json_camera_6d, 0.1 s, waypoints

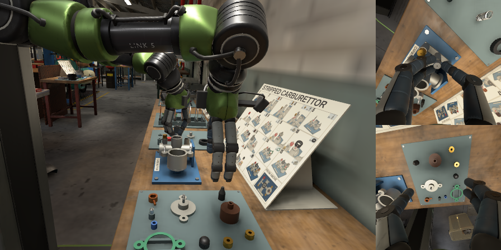R 56 66 436, -5 96 28, 7 29 -96, 99, tips 0 -59 145, 12 57 147, -12 57 147. L -39 26 754, -6 96 27, 77 -13 63, 10, tips 0 14 145, 12 -12 146, -12 -13 146. Base. Camera 331, 6 -96 -28
{"right": {"position": [0.056, 0.066, 0.436], "rotation": [0.996, 0.031, 0.081, 0.069, 0.288, -0.955], "gripper": 0.099, "thumb": [0.000, -0.059, 0.145], "index": [0.012, 0.057, 0.147], "middle": [-0.012, 0.057, 0.147]}, "left": {"position": [-0.039, 0.026, 0.754], "rotation": [-0.640, -0.246, 0.728, 0.766, -0.133, 0.628], "gripper": 0.010, "thumb": [0.000, 0.014, 0.145], "index": [0.012, -0.012, 0.146], "middle": [-0.012, -0.013, 0.146]}, "base": [0.000, 0.000, 0.000]}

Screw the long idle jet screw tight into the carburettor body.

{"right": {"position": [0.056, 0.066, 0.436], "rotation": [0.995, 0.024, 0.094, 0.083, 0.289, -0.954], "gripper": 0.099, "thumb": [0.000, -0.059, 0.145], "index": [0.012, 0.058, 0.146], "middle": [-0.012, 0.058, 0.146]}, "left": {"position": [-0.038, 0.026, 0.755], "rotation": [-0.887, -0.177, 0.427, 0.459, -0.229, 0.858], "gripper": 0.005, "thumb": [0.000, 0.009, 0.145], "index": [0.012, -0.012, 0.146], "middle": [-0.012, -0.014, 0.146]}, "base": [0.000, 0.000, 0.000]}
